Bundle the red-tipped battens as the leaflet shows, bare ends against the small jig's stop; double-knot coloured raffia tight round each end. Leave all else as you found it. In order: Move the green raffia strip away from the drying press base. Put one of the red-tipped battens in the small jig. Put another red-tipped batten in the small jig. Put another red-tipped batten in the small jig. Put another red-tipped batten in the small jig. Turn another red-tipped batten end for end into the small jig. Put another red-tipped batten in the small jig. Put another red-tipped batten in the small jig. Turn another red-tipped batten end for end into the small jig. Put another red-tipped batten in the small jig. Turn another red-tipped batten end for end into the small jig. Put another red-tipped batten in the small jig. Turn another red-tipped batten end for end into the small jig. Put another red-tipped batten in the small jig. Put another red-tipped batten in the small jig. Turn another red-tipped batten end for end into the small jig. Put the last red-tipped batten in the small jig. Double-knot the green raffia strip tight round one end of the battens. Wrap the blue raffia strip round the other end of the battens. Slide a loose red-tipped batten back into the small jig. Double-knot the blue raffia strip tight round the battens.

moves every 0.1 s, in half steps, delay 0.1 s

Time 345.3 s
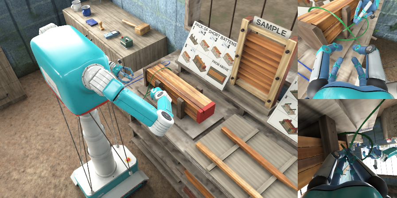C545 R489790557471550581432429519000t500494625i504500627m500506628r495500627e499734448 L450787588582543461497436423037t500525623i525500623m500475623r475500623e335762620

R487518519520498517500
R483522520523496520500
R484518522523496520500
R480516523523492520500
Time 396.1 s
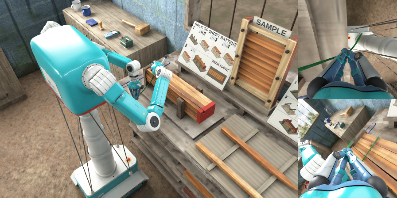C545 R492756581475537589518592467000t500494626i505500627m500507628r495500627e483756468 L458806561499595469485469406000t500503624i508500628m500493628r493500628e398747615

hold
hold
hold
hold
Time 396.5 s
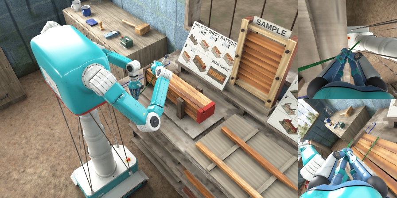C545 R492756581475537589518592467000t500494626i505500627m500507628r495500627e483756468 L458806561498595469485469406000t500502624i508500628m500493628r493500628e398747615

hold
hold
hold
hold
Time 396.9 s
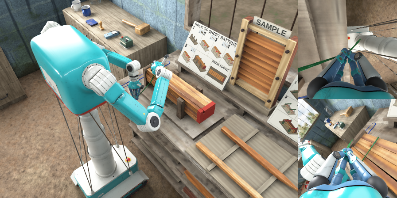C545 R492756581475537589518592467000t500494626i505500627m500507628r495500627e483756468 L458806561498595469485469406000t500502624i508500628m500493628r493500628e398747615

L486504488r512500495
L477506482499500503500t500497498i488500495m500510496r511500495
L472508479m500509496
L472508478499502503500
